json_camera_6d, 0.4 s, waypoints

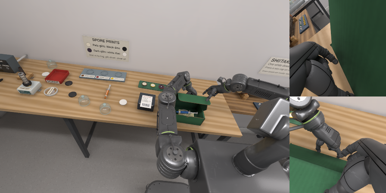R 382 0 853, -59 68 43, 17 -42 89, 56, tips 12 -7 104, 13 86 105, 5 37 63, -8 34 55, -17 32 50. L 335 27 1011, -11 80 60, -99 -15 2, 42, tips 12 -2 105, 12 -77 105, 5 -36 63, -8 -34 55, -17 -33 50. Base. Camera 784, 9 -70 -71
{"right": {"position": [0.382, 0.000, 0.853], "rotation": [-0.788, -0.600, -0.137, 0.168, -0.424, 0.890], "gripper": 0.056, "thumb": [0.012, -0.007, 0.104], "index": [0.013, 0.086, 0.105], "middle": [0.005, 0.037, 0.063], "ring": [-0.008, 0.034, 0.055], "little": [-0.017, 0.032, 0.050]}, "left": {"position": [0.335, 0.027, 1.011], "rotation": [-0.110, 0.587, -0.802, -0.988, -0.153, 0.024], "gripper": 0.042, "thumb": [0.012, -0.002, 0.105], "index": [0.012, -0.077, 0.105], "middle": [0.005, -0.036, 0.063], "ring": [-0.008, -0.034, 0.055], "little": [-0.017, -0.033, 0.050]}, "base": [0.000, 0.000, 0.000]}

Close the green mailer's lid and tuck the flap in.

{"right": {"position": [0.376, 0.036, 0.864], "rotation": [-0.795, -0.559, -0.237, 0.173, -0.583, 0.794], "gripper": 0.056, "thumb": [0.012, -0.007, 0.104], "index": [0.013, 0.086, 0.105], "middle": [0.005, 0.037, 0.063], "ring": [-0.008, 0.034, 0.055], "little": [-0.017, 0.032, 0.050]}, "left": {"position": [0.335, 0.029, 1.011], "rotation": [-0.110, 0.587, -0.802, -0.988, -0.154, 0.023], "gripper": 0.042, "thumb": [0.013, -0.002, 0.105], "index": [0.012, -0.077, 0.105], "middle": [0.005, -0.036, 0.063], "ring": [-0.008, -0.034, 0.055], "little": [-0.017, -0.033, 0.050]}, "base": [0.000, 0.000, 0.000]}
